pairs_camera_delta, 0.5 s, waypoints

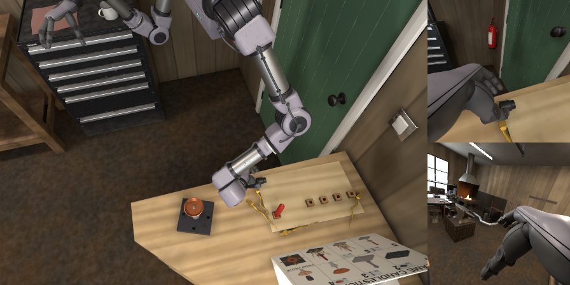R -510 -341 933, 2 91 41, -70 31 -64, 96, tips 15 -12 123, 26 105 124, 5 106 125, -16 106 122, -40 102 103. L 176 143 1113, 62 31 72, 18 84 -51, 41, tips 15 -18 124, 23 -75 125, 5 -75 125, -11 -40 65, -27 -37 59. Base. Camera 1100, -1 -52 -85

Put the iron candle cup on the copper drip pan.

R: position x=+0 y=+0 z=+0 thumb thumb_x=+0 thumb_y=+0 thumb_z=+0 index index_x=+0 index_y=+0 index_z=+0 | L: position x=+8 y=+9 z=+20 rotation rx=+0.2 ry=-0.4 rz=+0.2 grip=+3 thumb thumb_x=+0 thumb_y=+1 thumb_z=+0 index index_x=+0 index_y=-1 index_z=+0 middle middle_x=+0 middle_y=-1 middle_z=+0 ring ring_x=+0 ring_y=+0 ring_z=+1 little little_x=+0 little_y=+0 little_z=+1 | base forward=+0 left=+0 turn_left=+0.0
